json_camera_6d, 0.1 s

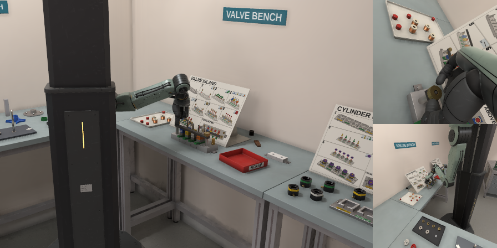R -41 0 1894, -3 95 31, 5 -31 95, 20, tips 23 29 129, 23 84 130, 8 52 89, -13 49 79. Base. Camera 666, 3 -95 -31
{"arm": {"position": [-0.041, 0.000, 1.894], "rotation": [-0.998, -0.040, 0.042, 0.053, -0.311, 0.949], "gripper": 0.020, "thumb": [0.023, 0.029, 0.129], "index": [0.023, 0.084, 0.130], "middle": [0.008, 0.052, 0.089], "ring": [-0.013, 0.049, 0.079]}, "base": [0.000, 0.000, 0.000]}

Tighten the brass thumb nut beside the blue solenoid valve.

{"arm": {"position": [-0.042, -0.001, 1.894], "rotation": [-0.998, -0.043, 0.046, 0.057, -0.310, 0.949], "gripper": 0.020, "thumb": [0.023, 0.029, 0.129], "index": [0.022, 0.083, 0.131], "middle": [0.008, 0.052, 0.089], "ring": [-0.013, 0.049, 0.079]}, "base": [0.000, 0.000, 0.000]}
